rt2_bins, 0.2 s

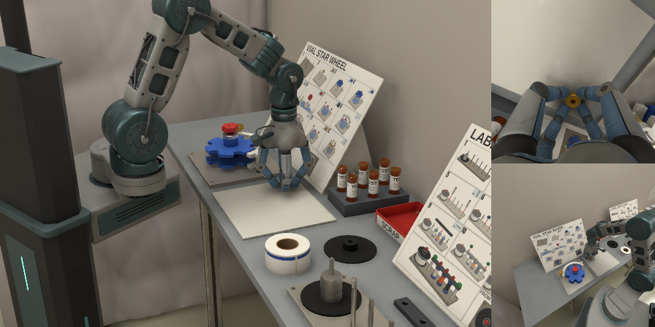R 324 -277 27, 0 0 -100, 71 70 0, 25, tips 0 -22 157, 22 0 157, 0 22 158, -22 0 158. Base. Camera -757 -1177 687, 66 63 -40, 68 -73 -4

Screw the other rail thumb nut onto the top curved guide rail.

0 128 128 129 128 128 128 242 128 132 127 123 128 126 128 123 126 133 128 126 128 128 128
